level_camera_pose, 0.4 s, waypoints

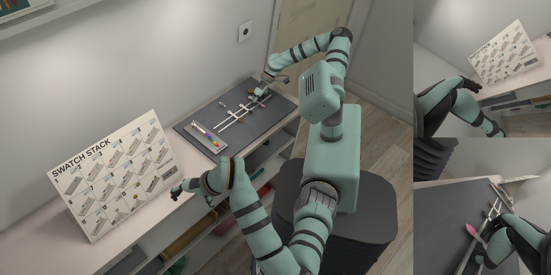R 245 1167 1263, -4 100 4, -73 0 -69, 5, tips 15 26 90, 15 52 91, 5 36 62. L -33 855 536, 0 100 0, 96 0 -29, 81, tips 13 10 103, 18 -89 104, 3 -90 105. Base. Camera 1184, 0 75 67, 100 0 0
R561792566496600504427500431005t500500500i500500500m500500500 L492714384500600500596500471081t500500500i500500500m500500500 B500500500

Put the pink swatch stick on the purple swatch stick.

R561792566496600505427500431000t500505500i500496500
